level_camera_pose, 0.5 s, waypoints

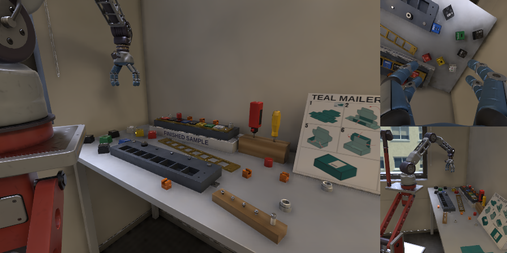R -330 22 974, -1 100 -2, -98 -1 19, 97, tips 18 -58 147, 18 56 147, -18 56 147, -18 -56 147. Camera 324, 0 25 97, 100 1 0
R417505493499600498402499519097t500500500i500500500m500500500r500500500

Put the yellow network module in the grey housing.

R424537509500600499440500580065t500514500i500480500m500480500r500520500
